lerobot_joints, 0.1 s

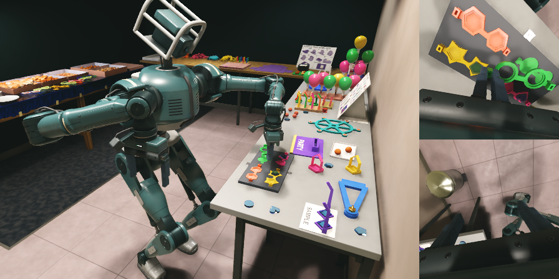R joints 111 82 -92 116 -79 105 110, 356 -386 920, 0 0 -100, -97 -24 0, 100. L joints 87 42 -91 107 86 -87 -77, 441 161 791, 1 0 -100, -62 79 -1, 9. Torso joints 249. Base. Camera 916 -796 1349, -58 70 -42, 77 64 1
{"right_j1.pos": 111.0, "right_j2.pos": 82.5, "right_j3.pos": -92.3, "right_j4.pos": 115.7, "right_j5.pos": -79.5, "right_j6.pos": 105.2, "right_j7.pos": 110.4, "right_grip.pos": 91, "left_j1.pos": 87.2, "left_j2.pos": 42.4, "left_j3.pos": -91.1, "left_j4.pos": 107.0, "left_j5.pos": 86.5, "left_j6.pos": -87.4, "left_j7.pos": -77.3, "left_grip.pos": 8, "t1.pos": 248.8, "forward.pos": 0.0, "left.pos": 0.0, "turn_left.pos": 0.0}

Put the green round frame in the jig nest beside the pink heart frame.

{"right_j1.pos": 111.1, "right_j2.pos": 82.4, "right_j3.pos": -92.3, "right_j4.pos": 115.7, "right_j5.pos": -79.4, "right_j6.pos": 105.4, "right_j7.pos": 110.4, "right_grip.pos": 91, "left_j1.pos": 86.4, "left_j2.pos": 49.0, "left_j3.pos": -92.8, "left_j4.pos": 114.4, "left_j5.pos": 85.0, "left_j6.pos": -85.5, "left_j7.pos": -93.8, "left_grip.pos": 0, "t1.pos": 248.1, "forward.pos": 0.0, "left.pos": 0.1, "turn_left.pos": 0.0}
